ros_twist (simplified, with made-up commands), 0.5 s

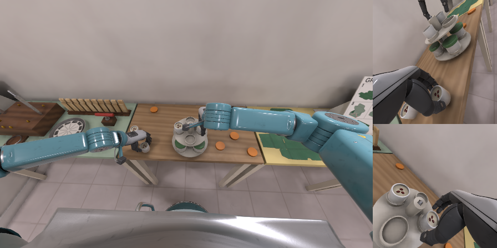R 461 -55 924, 2 0 -100, 100 2 2, 62, tips 15 8 125, 22 85 126, 4 85 125. L 405 221 821, 0 0 -100, -82 57 0, 34, tips 15 -23 124, 22 -73 126, 4 -72 125. Base. Head 2 53. Camera 136 3 1372, 60 2 -80, 4 -100 0

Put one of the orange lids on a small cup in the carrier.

right_twist: {linear: {x: -0.027, y: -0.125, z: -0.023}, angular: {x: 0.00, y: 0.02, z: -0.01}}
right_gripper: {position: 0.062}
right_thumb: {thumb_x: 0.000, thumb_y: 0.000, thumb_z: 0.000}
right_index: {index_x: 0.000, index_y: 0.000, index_z: 0.000}
right_middle: {middle_x: 0.000, middle_y: 0.000, middle_z: 0.000}
left_twist: {linear: {x: 0.079, y: -0.100, z: 0.121}, angular: {x: 0.00, y: 0.00, z: -0.31}}
left_gripper: {position: 0.019}
left_thumb: {thumb_x: 0.001, thumb_y: -0.016, thumb_z: -0.008}
left_index: {index_x: 0.000, index_y: 0.012, index_z: -0.006}
left_middle: {middle_x: -0.001, middle_y: 0.005, middle_z: -0.002}
cmd_vel: {linear: {x: 0.000, y: 0.000}, angular: {z: 0.000}}
head: {pan: 0.00, tilt: 0.00}
